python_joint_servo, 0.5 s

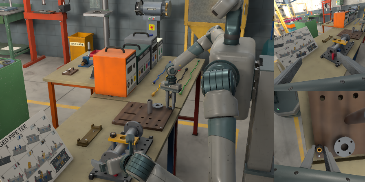R joints 83 80 -122 100 -99 52 -51, 423 -582 21, 0 0 -100, 96 -27 0, 31. L joints -13 30 48 123 -84 88 -44, 428 423 262, 65 -65 -41, -71 -71 0, 128. Torso joints 845. Base. Camera -8 1430 986, 29 -88 -38, -95 -31 -1
right.servo_j([1.443, 1.393, -2.129, 1.742, -1.736, 0.904, -0.889])
right.gripper.move(0.031)
left.servo_j([-0.230, 0.526, 0.846, 2.152, -1.461, 1.538, -0.771])
left.gripper.move(0.128)
torso.move(0.845)
base.move(0.000, 0.000, 0.000)

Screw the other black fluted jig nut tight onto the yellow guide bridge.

right.servo_j([1.575, 1.389, -2.135, 1.950, -1.798, 1.054, -0.926])
right.gripper.move(0.021)
left.servo_j([-0.229, 0.526, 0.844, 2.151, -1.462, 1.538, -0.772])
